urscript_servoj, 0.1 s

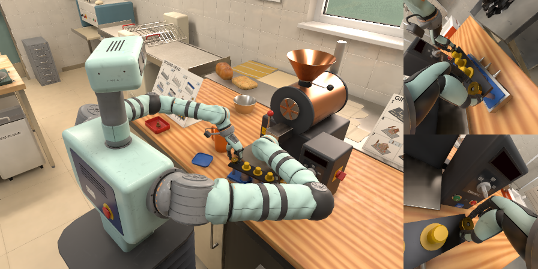R joints 66 57 -71 107 83 -115 148, 505 -250 123, 0 1 -100, 70 -71 -1, 15, tips 11 21 104, 13 58 105, 6 38 52. L joints 73 33 -70 83 110 -61 -11, 478 -30 123, 0 0 -100, -9 100 0, 14, tips 13 -22 104, 12 -59 106, 5 -38 53. Torso joints 346. Base. Camera -246 -559 870, 58 58 -57, 70 -71 -1
servoj([1.1578, 0.9976, -1.2376, 1.8600, 1.4468, -2.0050, 2.5791]) # right
rq_move(208) # right
set_thumb([0.011, 0.021, 0.104]) # right
set_index([0.013, 0.058, 0.105]) # right
set_middle([0.006, 0.038, 0.052]) # right
servoj([1.2771, 0.5699, -1.2243, 1.4526, 1.9127, -1.0665, -0.1840]) # left
rq_move(210) # left
set_thumb([0.013, -0.022, 0.104]) # left
set_index([0.012, -0.059, 0.106]) # left
set_middle([0.005, -0.038, 0.053]) # left
set_torso([0.346])
set_base([0.000, 0.000, 0.0000])

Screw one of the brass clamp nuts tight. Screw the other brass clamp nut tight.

servoj([1.1704, 0.9838, -1.2498, 1.8485, 1.4735, -2.0432, 2.6300]) # right
rq_move(206) # right
set_thumb([0.011, 0.020, 0.104]) # right
set_index([0.012, 0.059, 0.105]) # right
servoj([1.2754, 0.5608, -1.2155, 1.4356, 1.9450, -1.0870, -0.2335]) # left
rq_move(208) # left
set_thumb([0.013, -0.021, 0.104]) # left
set_index([0.012, -0.060, 0.106]) # left
set_base([0.000, 0.000, 0.0005])
